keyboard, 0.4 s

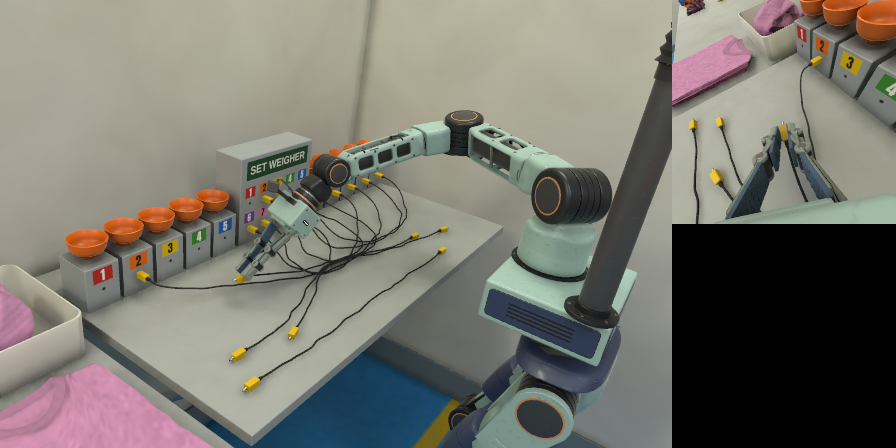R -121 618 1049, -56 71 -43, -59 1 80, 13. Camera 1518, 5 42 90, 99 -11 0

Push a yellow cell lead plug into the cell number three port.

> a21 f3 e16 x13
